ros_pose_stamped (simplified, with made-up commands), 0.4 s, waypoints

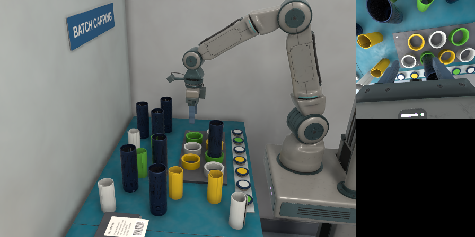R 469 -47 241, -1 0 -100, 0 -100 0, 76. Base. Camera 369 1061 756, 13 -89 -43, -99 -14 0
pose: {position: {x: 0.4686, y: -0.0466, z: 0.2405}, orientation: {x: 1.000, y: -0.001, z: -0.003, w: 0.002}}
gripper: {position: 0.0757}
base: {forward: 0.0000, left: 0.0000, turn_left: 0.000}

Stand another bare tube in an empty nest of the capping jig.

pose: {position: {x: 0.5865, y: 0.0277, z: 0.2103}, orientation: {x: 1.000, y: 0.000, z: -0.001, w: 0.000}}
